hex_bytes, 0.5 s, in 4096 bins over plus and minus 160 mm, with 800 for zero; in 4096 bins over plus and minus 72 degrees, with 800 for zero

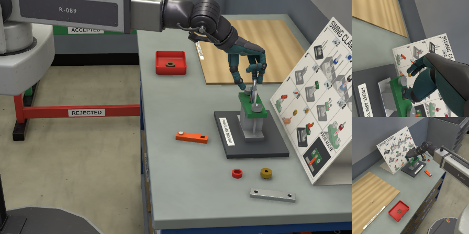R 213 663 1333, 25 94 -25, 78 -4 62, 38, tips 15 22 121, 23 74 123, 6 75 122, -8 31 78, -18 32 70. Camera 1661, 1 50 86, 100 -3 0

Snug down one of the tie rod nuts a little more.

8507FA8D580080080097B7FD80D7FD8007ED8008007ED800800800800800800800
